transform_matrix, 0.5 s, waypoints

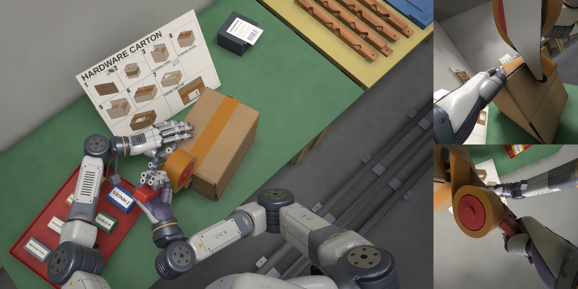R 468 48 1176, 77 -55 32, 64 62 -46, 0, tips 27 75 93, 22 76 124, 7 32 70, -9 30 67, -22 21 62. L 588 7 940, -15 -57 -81, -1 82 -58, 29, tips 42 -97 68, 25 -137 104, 2 -147 108, -14 -140 102, -38 -114 95. Base. Camera 141 44 2030, 35 -14 -93, -39 -92 0
right matrix: -0.050 0.635 0.771 0.468 -0.556 0.623 -0.550 0.048 -0.830 -0.456 0.322 1.176; gripper: 0.000; thumb: 0.027 0.075 0.093; index: 0.022 0.076 0.124; middle: 0.007 0.032 0.070; ring: -0.009 0.030 0.067; little: -0.022 0.021 0.062
left matrix: -0.988 -0.010 -0.153 0.588 0.080 0.816 -0.572 0.007 0.130 -0.578 -0.806 0.940; gripper: 0.029; thumb: 0.042 -0.097 0.068; index: 0.025 -0.137 0.104; middle: 0.002 -0.147 0.108; ring: -0.014 -0.140 0.102; little: -0.038 -0.114 0.095
base: 0.000 0.000 0.000

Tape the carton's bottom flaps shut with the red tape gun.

right matrix: -0.041 0.638 0.769 0.460 -0.578 0.613 -0.539 0.065 -0.815 -0.466 0.344 1.178; thumb: 0.027 0.087 0.078; index: 0.022 0.062 0.122; ring: -0.009 0.031 0.065; little: -0.022 0.020 0.058
left matrix: -0.988 -0.013 -0.157 0.587 0.077 0.830 -0.552 0.008 0.137 -0.557 -0.819 0.923; gripper: 0.027; thumb: 0.042 -0.097 0.069; middle: 0.003 -0.142 0.112; ring: -0.015 -0.132 0.109
